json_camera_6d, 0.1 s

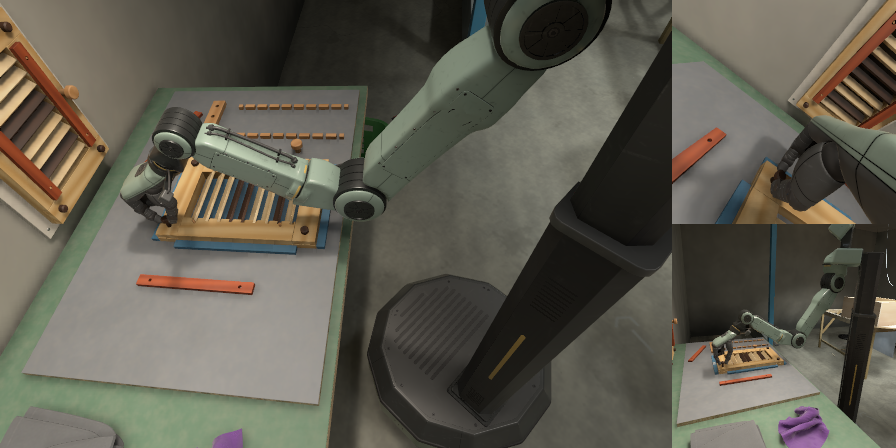R -381 -15 887, 7 58 81, -99 -6 13, 4, tips 20 38 149, 21 70 150, 8 54 76, -14 52 67. Base. Camera 746, -10 -58 -81
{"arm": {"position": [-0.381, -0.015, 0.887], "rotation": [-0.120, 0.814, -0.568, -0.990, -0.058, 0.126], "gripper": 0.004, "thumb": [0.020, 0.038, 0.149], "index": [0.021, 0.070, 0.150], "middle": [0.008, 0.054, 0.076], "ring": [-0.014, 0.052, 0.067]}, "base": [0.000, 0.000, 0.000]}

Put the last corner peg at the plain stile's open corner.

{"arm": {"position": [-0.381, -0.015, 0.887], "rotation": [-0.120, 0.814, -0.568, -0.990, -0.058, 0.126], "gripper": 0.000, "thumb": [0.019, 0.038, 0.149], "index": [0.021, 0.069, 0.150], "middle": [0.008, 0.054, 0.076], "ring": [-0.014, 0.052, 0.067]}, "base": [0.000, 0.000, 0.000]}
